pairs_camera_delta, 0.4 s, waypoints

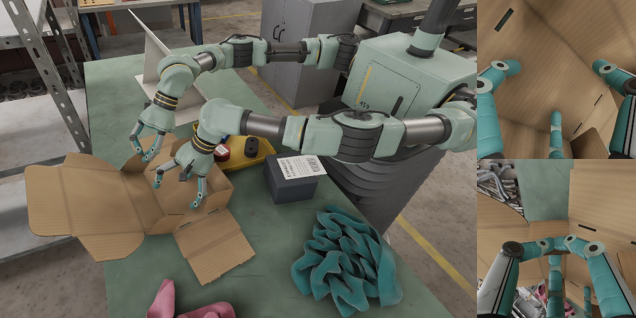R -258 -8 754, -41 88 24, 90 35 27, 2, tips 0 -9 144, 7 0 143, -10 3 145. L -155 75 724, -46 70 54, -85 -18 -49, 105, tips 0 60 147, 52 -31 147, -53 -32 146. Base. Camera 1460, 3 -71 -71

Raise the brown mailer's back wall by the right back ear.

R: position x=+30 y=+12 z=+40 rotation rx=+1.8 ry=+1.5 rz=-4.1 grip=-2 thumb thumb_x=+0 thumb_y=+10 thumb_z=-5 index index_x=-13 index_y=-3 index_z=-8 middle middle_x=+17 middle_y=-6 middle_z=-10 | L: position x=+0 y=+12 z=+13 rotation rx=+0.0 ry=-0.3 rz=+0.1 grip=+14 thumb thumb_x=+0 thumb_y=+0 thumb_z=+0 index index_x=+4 index_y=-13 index_z=-1 middle middle_x=-3 middle_y=-14 middle_z=+0 | base forward=+0 left=+0 turn_left=+0.0
